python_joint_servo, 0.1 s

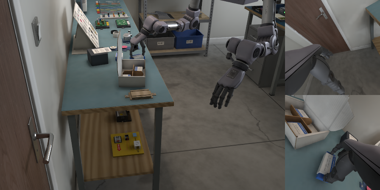R joints -10 13 109 -2 -64 24, 430 -361 51, 1 0 -100, 95 -31 1, 47, tips 14 4 125, 24 88 126, 5 45 63, -12 43 56, -28 40 51. L joints 23 23 87 24 -73 -1, 592 425 146, 0 0 -100, -100 0 0, 96, tips 15 12 123, 26 -105 124, 5 -106 125, -16 -106 122, -40 -102 103. Torso joints 523. Base. Camera 1511 1015 771, -55 -67 -51, -77 63 0
right.servo_j([-0.168, 0.221, 1.908, -0.037, -1.124, 0.426])
right.gripper.move(0.047)
right.move_thumb(0.014, 0.004, 0.125)
right.move_index(0.024, 0.088, 0.126)
right.move_middle(0.005, 0.045, 0.063)
right.move_ring(-0.012, 0.043, 0.056)
right.move_little(-0.028, 0.040, 0.051)
left.servo_j([0.394, 0.405, 1.516, 0.411, -1.269, -0.022])
left.gripper.move(0.096)
left.move_thumb(0.015, 0.012, 0.123)
left.move_index(0.026, -0.105, 0.124)
left.move_middle(0.005, -0.106, 0.125)
left.move_ring(-0.016, -0.106, 0.122)
left.move_little(-0.040, -0.102, 0.103)
torso.move(0.523)
base.move(0.000, 0.000, 0.000)

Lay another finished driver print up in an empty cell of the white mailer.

right.servo_j([-0.122, 0.195, 1.982, -0.001, -1.197, 0.307])
right.gripper.move(0.032)
right.move_thumb(0.016, 0.019, 0.125)
right.move_index(0.023, 0.074, 0.126)
